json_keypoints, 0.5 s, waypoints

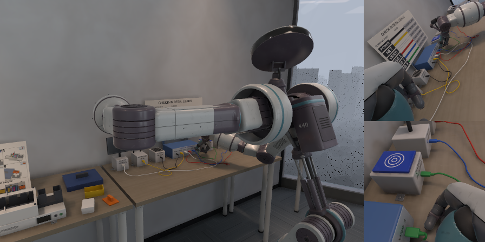R 907 -206 833, 59 29 -75, -4 -92 -39, 11, tips 24 36 133, 26 80 136, 9 55 92. L 595 492 1086, 14 -10 -98, -60 78 -17, 9, tips 24 -38 133, 26 -80 135, 9 -54 93. Base. Camera -509 935 1425, 81 -56 -18, -57 -82 0
{"right": {"points": [836.2, -241.3, 923.9, 907.1, -191.7, 839.3, 905.9, -220.3, 827.3], "thumb": [24.1, 36.1, 133.3], "index": [25.8, 80.3, 135.7], "middle": [8.6, 54.7, 92.3]}, "left": {"points": [577.7, 504.7, 1204.3, 586.2, 503.7, 1083.7, 603.7, 481.1, 1088.6], "thumb": [24.3, -37.6, 133.3], "index": [26.2, -79.6, 135.2], "middle": [8.8, -54.4, 92.8]}, "base": [0.0, 0.0, 0.000]}

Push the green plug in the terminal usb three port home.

{"right": {"points": [801.7, -233.1, 979.0, 872.4, -186.5, 892.6, 871.2, -214.1, 881.8], "thumb": [23.9, 36.4, 133.2], "index": [25.9, 79.3, 135.2], "middle": [8.7, 54.6, 92.9]}, "left": {"points": [577.8, 504.8, 1204.3, 586.3, 503.8, 1083.8, 603.8, 481.1, 1088.7], "thumb": [24.4, -37.0, 133.5], "index": [25.7, -80.0, 135.0], "middle": [8.8, -54.4, 92.9]}}
